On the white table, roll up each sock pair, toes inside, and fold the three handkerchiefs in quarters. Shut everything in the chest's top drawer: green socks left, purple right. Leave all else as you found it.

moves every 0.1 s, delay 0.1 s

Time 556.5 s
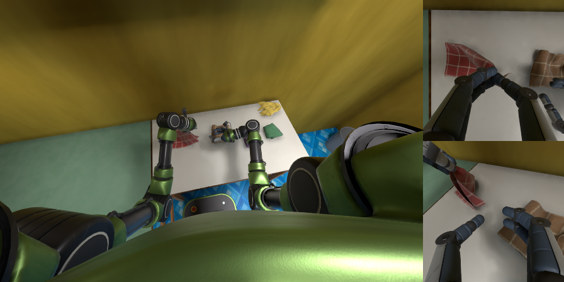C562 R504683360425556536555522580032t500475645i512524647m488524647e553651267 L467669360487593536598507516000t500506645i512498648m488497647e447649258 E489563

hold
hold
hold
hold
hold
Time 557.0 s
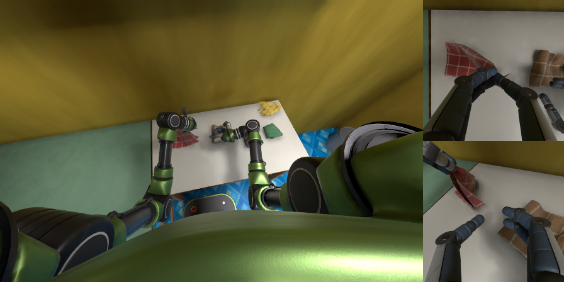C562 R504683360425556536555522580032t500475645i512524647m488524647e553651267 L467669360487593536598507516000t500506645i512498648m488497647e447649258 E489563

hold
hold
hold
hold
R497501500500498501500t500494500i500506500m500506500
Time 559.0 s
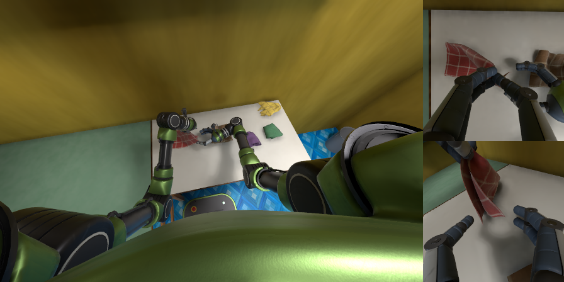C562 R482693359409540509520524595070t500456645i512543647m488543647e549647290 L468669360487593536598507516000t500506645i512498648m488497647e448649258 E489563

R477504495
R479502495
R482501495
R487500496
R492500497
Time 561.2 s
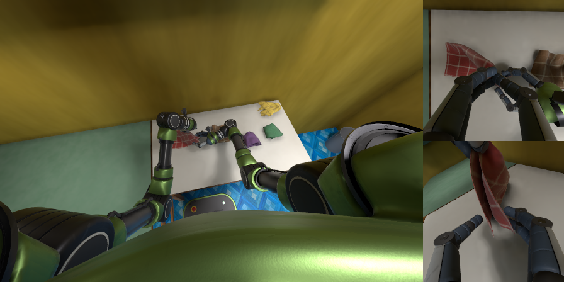C562 R476694355408540507518525595034t500474645i512524647m488526647e547647288 L468669360487593536598507516000t500506645i512498648m488497647e448649258 E489563

R504499497t500505500i500494500m500495500
R503499497t500505500i500494500m500495500
R503499496t500505500i500494500m500495500
R503499496t500505500i500494500m500495500
R504499496t500505500i500494500m500495500
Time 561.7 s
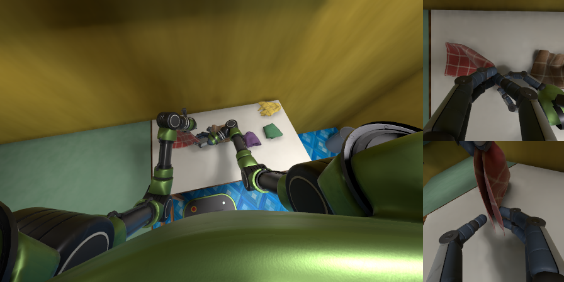C562 R478694354408540507518525595019t500481645i512516647m488519647e548648287 L468669360487593536598507516000t500506645i512498648m488497647e448649258 E489563

R504499496t500505500i500494500m500495500
R504499496t500505500i500494499m500495500
Rt500505500i500494499m500495500
R502499498t500505500i500494500m500495500
R502500500t500505500i500495500m500495500
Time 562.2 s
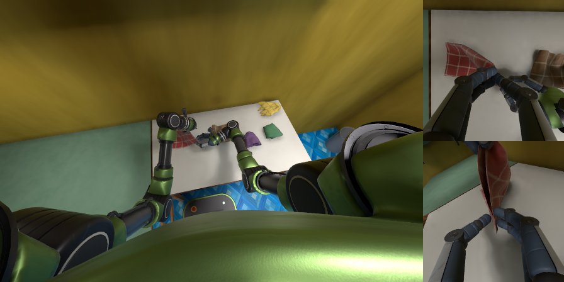C562 R479694353408540507518525595002t500490646i512506647m488511647e549648285 L468669360487593536598507516000t500506645i512498648m488497647e448649258 E489563

R501500502t500505500i500495500m500495500
R501500502t500505500i500494500m500495500
R501500502t500506500m500494500
Rt500507500m500494500
Rt500502498i500496498m500494499
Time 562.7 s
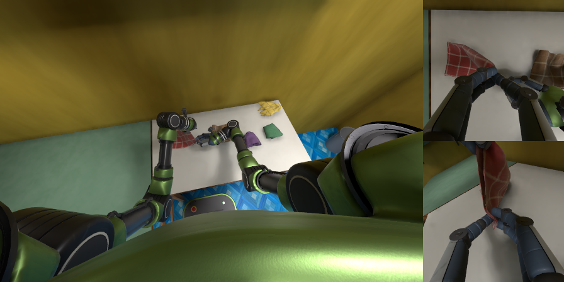C562 R479694354408540507518525595000t500492648i512505649m488506648e548648286 L468669360487593536598507516000t500506645i512498648m488497647e448649258 E489563

Rt500508496i500492496
Rt500513494i500489495m500492496
Rt500517493i500487494m500490495
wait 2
R499499499
R499498499500502499500 L499500503
R497497499499505498500 L499501507498499500500
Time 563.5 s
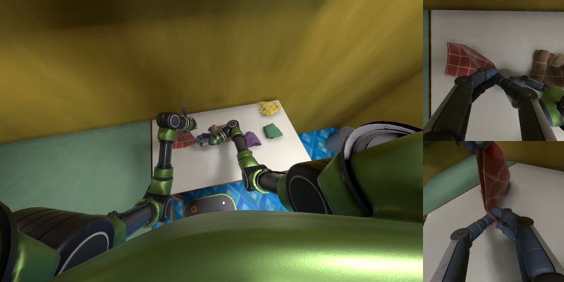C562 R479694354409540507518525595000t500493647i512506649m488505648e548648286 L467669360487593536598507516000t500506645i512498648m488497647e448649258 E489563

R496495500498510496500 L498503514497498500500
R494494500497514495500 L498504520495497499500
R492492500496517493500 L497506524493496499500
R490491500495519493500 L496507526493496499500
R489490500495520492500 L496509526492496499500
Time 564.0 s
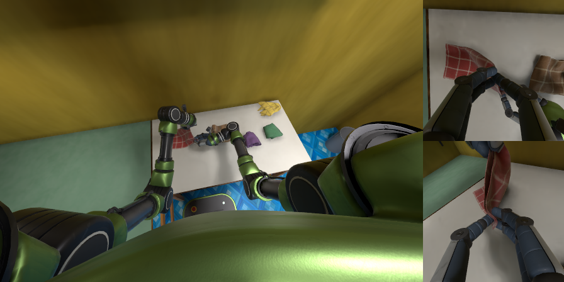C562 R477692355415547522537526589000t500493647i512506649m488505648e550650276 L466671368487595528598508520000t500507645i512497648m488497647e448647268 E489563

R489490500495521492500 L495510525493496499500
R488490500496520491500 L495512523494496499500
R488491501496520491500 L494514522495497499500
R487490501496519490500 L493517521495498498500
R486490502497519490500 L492518520495498498500
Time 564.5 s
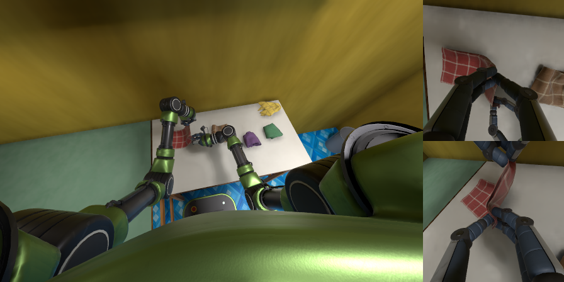C562 R472689356432561541566525571000t500493647i512506649m488505647e551651265 L464678379488598518597508524000t500507645i512498648m488497646e448642279 E489563

R485490501497519490500 L492518518496498498500
R484490500497520490500 L491516515496498498500
R481491497497520489500 L489511509497498496500
R478490495498519489500i500485493 L486504504498499494500
R475490494499517489500 L481499499500499491500
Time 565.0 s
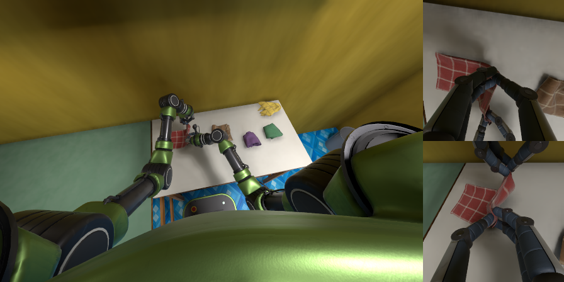C562 R466686356453571553584517552000t500494647i512507650m488505647e552652262 L460683383491599513597505526000t500506645i512497648m488497646e446639285 E489563

R473490493500516490500 L475496496501499490500t500488495
R472491492501514491500 L471495495501500489500
R472493492501513491500 L470495494501500490500
R472495492501512491500t500514493 L469496493501500490500
R472497493501512491500 L469497493502500490500
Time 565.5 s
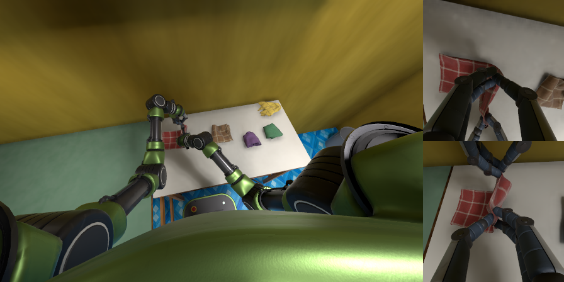C562 R456683355475575561594505534000t500494647i512507650m488505647e548651266 L450682381505599514596491526000t500506645i512497648m488497646e440639284 E489563

R471499493501510491500 L469500493501500489500
R471501493501508491500 L469503493501500489500
R471504493502507490500 L470506493501500489500
R472507493502506490500 L471508493501501490500
R473509493502506491500 L472510494501501490500
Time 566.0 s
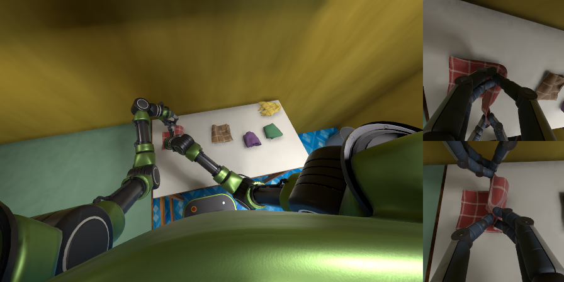C562 R445684352492576564597491522000t500494647i512507650m488505647e537649271 L438683379520597515594477526000t500506645i512497648m488497647e433639283 E489563

R474510493502505491500 L472511494501501490500
R475511493502505491500 L473513494502500491500
R475512493502504492500 L474514494502500492500
R476514494501503492500 L475516494502500492500
R478516495501502493500 L477518495502500493500
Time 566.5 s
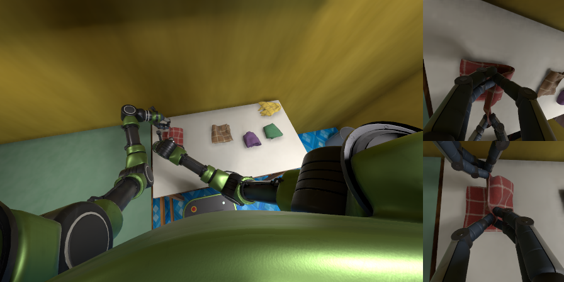C562 R435689350506575566597479515000t500494647i512507650m488505647e525646275 L428688377532593517590464524000t500506645i512497648m488497647e427638283 E489563

R480517495501502493500 L478520495502500493500
R481519495501501494500 L480521495502500494500
R483519495501501495500 L482521496501500495500
R485520496501500496500 L485522496501500496500
R489517496500500497500 L489518497
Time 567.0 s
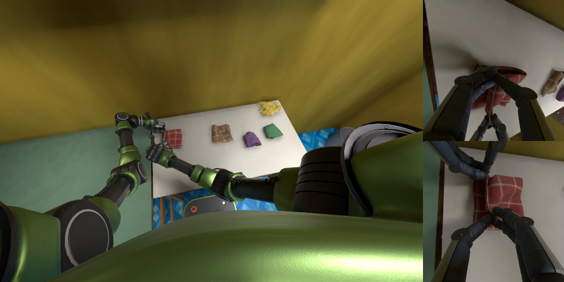C562 R427697348514573567595470513000t500494647i512507650m488505647e515641278 L420697375540590518587456523000t500506645i512497648m488497647e421635286 E489563

R492513497 L492514497501499498500
R496507498500500499500 L496508498
hold
hold
hold
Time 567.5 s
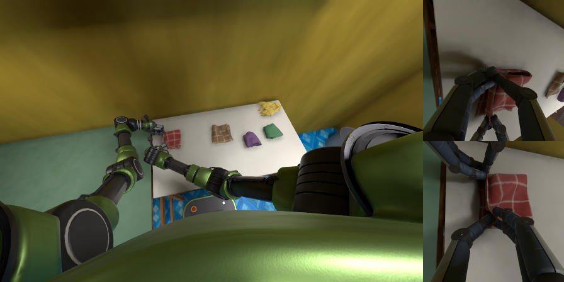C562 R425700348515573567594469513000t500494647i512507650m488505647e511639279 L417701375542589519586454524000t500506645i512497648m488497647e419633287 E489563

hold
hold
hold
R502499499 L502499500
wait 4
Rt500511494i500487493m500492496 Lt500491495i500509495m500506496
Rt500500497i500498496m500502498 Lt500501498i500498498m500496499
Rt500487499i500511497m500512499 Lt500513500i500490498m500487500
Rt500483500i500515498m500517500 Lt500517501i500483500m500483501
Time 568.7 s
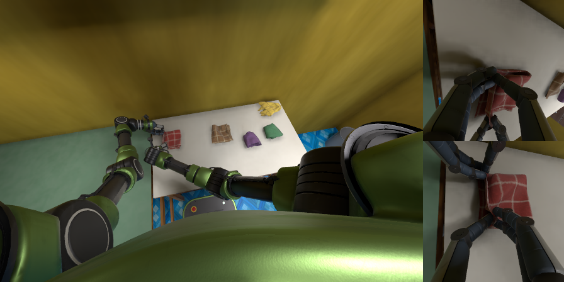C562 R425700348515573567594469513000t500493645i512507648m488506646e512639278 L418701375542589519586454524000t500507644i512496647m488495646e419633287 E489563

Rt500484501i500515500m500515501 Lt500516501i500482500m500485501
Rt500492500 Lt500508500i500489500
Ri500503500m500503500 Li500495500
Lm500499500
R500499499 L500499499
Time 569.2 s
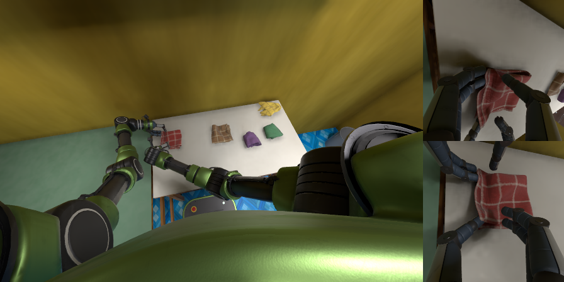C562 R425700348515573567594469513028t500477645i512522647m488522647e512639278 L417701375542589520586454524029t500524645i512478647m488478647e419633287 E489563

hold
L499498498
R499499499 L499498498
L498498498
R499499499
L499499499
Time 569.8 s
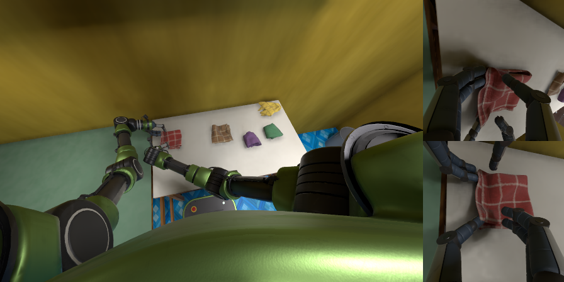C562 R424700348515573567594469513028t500477645i512522647m488522647e511639279 L417701375542589520586454524029t500524645i512478647m488478647e418633287 E489563

R500499499 L499499499
R500498499
hold
hold
R501499499
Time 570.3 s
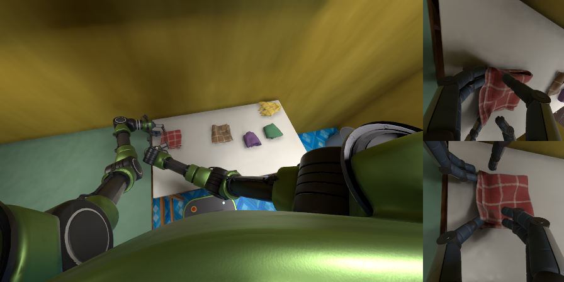C562 R424700348515573567594469513028t500477645i512522647m488522647e511639279 L416701375542589520586454524029t500524645i512478647m488478647e418633288 E489563

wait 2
R497497497 L497496499
R494494495 L493492499
R492489492500500501500 L487487498
R493484490499499503500 L484482498500500501500
R497480489498499506500 L484478497500499502500
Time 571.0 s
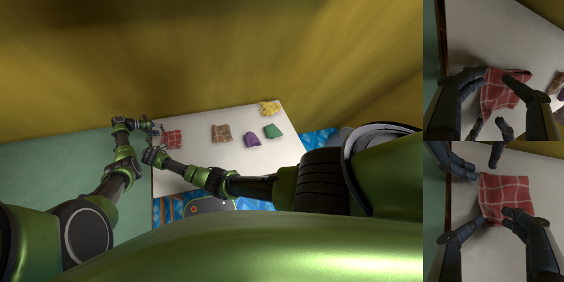C562 R422698346515573567594469513028t500477645i512522647m488522647e510638278 L413699374542589520586454524029t500524645i512478647m488478647e417632287 E489563

R501477489497498508500 L486475496500498503500
R505474489497497509500 L489473496500498503500
R508473489497497510500 L491472496500498503500
R510473490497497510500 L493473496501498503500
R511474491497498509500 L495474497
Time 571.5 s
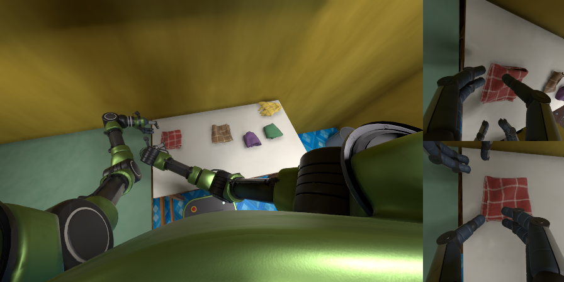C562 R422689342504576564597480517028t500477645i512522647m488522647e518643275 L408689373538590520587457526029t500524645i512478647m488478647e417634284 E489563

R511477492498498507500 L497478497500498502500
R510481493498499506500 L499482497
R507488496 L500489498500499501500
hold
R502497499 L501497499
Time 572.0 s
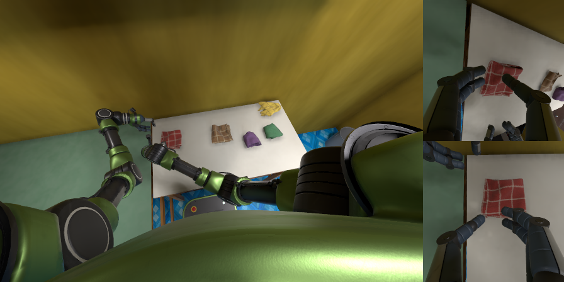C562 R425682339496578562598490519028t500477645i512522647m488522647e524646273 L406682373536591522587459527029t500524645i512478647m488478647e417636283 E489563

hold
hold
hold
B500497500
B500490500
B500478500
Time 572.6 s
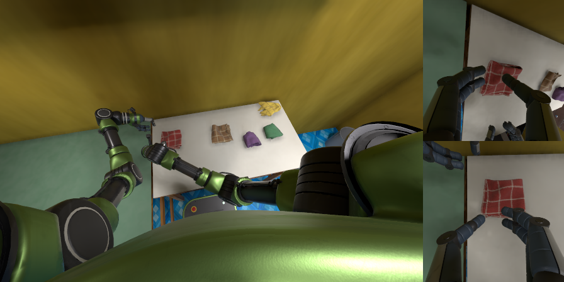C562 R426681339496578562598490519028t500477645i512522647m488522647e525646274 L407682373536591522587459527029t500524645i512478647m488478647e419636283 E489563

R504499500 B500466500
B499456500
B499447500
B499440500
B500435500
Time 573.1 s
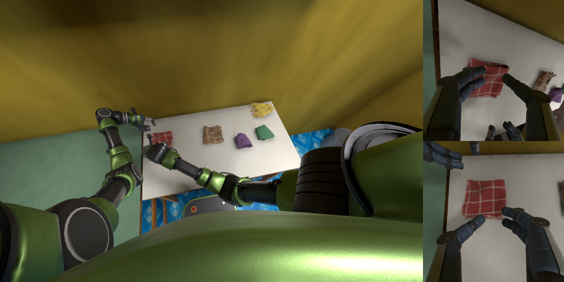C562 R427681340496578562598490519028t500477645i512522647m488522647e528646274 L407682373536591522587459527029t500524645i512478647m488478647e422636283 E489563

B500433500
B500432500
B499434500
B499437499
B499442499
